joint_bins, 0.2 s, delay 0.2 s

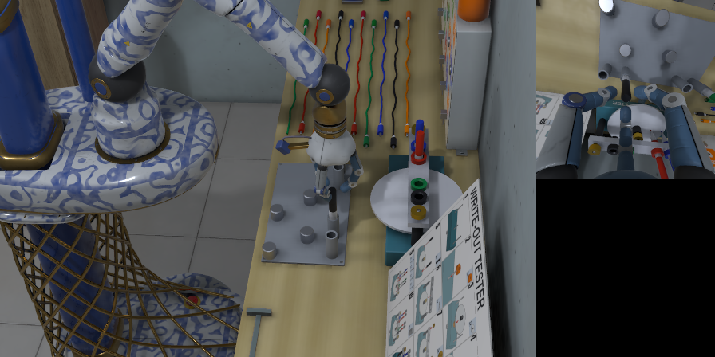R joints 25 29 11 108 -7 43 -78, 482 -127 143, 0 0 -100, 38 92 0, 29, tips 0 -23 146, 19 11 147, -20 12 147. Torso joints 574. Base. Camera 544 -1331 1302, -11 72 -68, 99 8 -7

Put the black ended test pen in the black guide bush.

128 130 128 128 128 126 129 53 128 128 128 128 128 128 128 128 128 128 128 128 128
